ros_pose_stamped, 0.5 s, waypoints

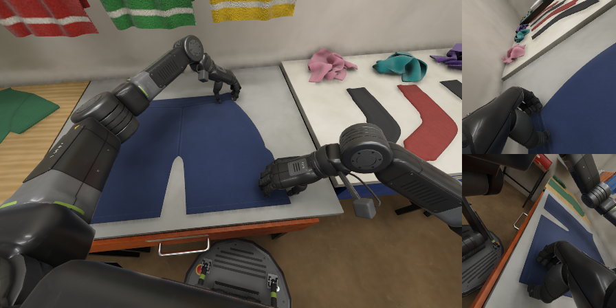R 323 -69 184, -1 2 -100, -16 99 2, 46, tips 15 17 124, 21 78 125, 4 77 125, -12 77 122, -27 80 109. L 677 151 186, 1 -2 -100, -48 88 -2, 46, tips 15 -15 125, 21 -76 126, 4 -77 125, -12 -77 122, -27 -80 109. Base. Head 11 49. Camera 141 16 631, 53 13 -84, 20 -98 -3
right_pose: {position: {x: 0.3231, y: -0.0692, z: 0.1844}, orientation: {x: 0.081, y: -0.997, z: -0.012, w: 0.002}}
right_gripper: {position: 0.0456}
right_thumb: {thumb_x: 0.0150, thumb_y: 0.0168, thumb_z: 0.1243}
right_index: {index_x: 0.0212, index_y: 0.0776, index_z: 0.1254}
right_middle: {middle_x: 0.0038, middle_y: 0.0774, middle_z: 0.1252}
right_ring: {ring_x: -0.0124, ring_y: 0.0768, ring_z: 0.1215}
right_little: {little_x: -0.0270, little_y: 0.0801, little_z: 0.1094}
left_pose: {position: {x: 0.6772, y: 0.1509, z: 0.1857}, orientation: {x: -0.249, y: 0.968, z: -0.009, w: 0.004}}
left_gripper: {position: 0.0462}
left_thumb: {thumb_x: 0.0150, thumb_y: -0.0152, thumb_z: 0.1247}
left_index: {index_x: 0.0209, index_y: -0.0761, index_z: 0.1256}
left_middle: {middle_x: 0.0041, middle_y: -0.0766, middle_z: 0.1254}
left_ring: {ring_x: -0.0124, ring_y: -0.0773, ring_z: 0.1217}
left_little: {little_x: -0.0275, little_y: -0.0799, little_z: 0.1095}
base: {forward: 0.0000, left: 0.0000, turn_left: 0.000}
head: {pan: 0.199, tilt: 0.849}

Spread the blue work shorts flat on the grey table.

right_pose: {position: {x: 0.3220, y: -0.0645, z: 0.1826}, orientation: {x: 0.081, y: -0.997, z: -0.010, w: 0.003}}
right_gripper: {position: 0.0308}
right_thumb: {thumb_x: 0.0151, thumb_y: 0.0238, thumb_z: 0.1244}
right_index: {index_x: 0.0211, index_y: 0.0690, index_z: 0.1255}
right_middle: {middle_x: 0.0038, middle_y: 0.0686, middle_z: 0.1252}
right_ring: {ring_x: -0.0124, ring_y: 0.0668, ring_z: 0.1215}
right_little: {little_x: -0.0276, little_y: 0.0723, little_z: 0.1094}
left_pose: {position: {x: 0.6752, y: 0.1566, z: 0.1824}, orientation: {x: -0.249, y: 0.968, z: -0.011, w: 0.003}}
left_gripper: {position: 0.0285}
left_thumb: {thumb_x: 0.0149, thumb_y: -0.0220, thumb_z: 0.1246}
left_index: {index_x: 0.0209, index_y: -0.0641, index_z: 0.1257}
left_middle: {middle_x: 0.0041, middle_y: -0.0668, middle_z: 0.1254}
left_ring: {ring_x: -0.0124, ring_y: -0.0674, ring_z: 0.1217}
left_little: {little_x: -0.0275, little_y: -0.0718, little_z: 0.1095}
base: {forward: -0.0002, left: 0.0000, turn_left: 0.000}
head: {pan: 0.199, tilt: 0.847}
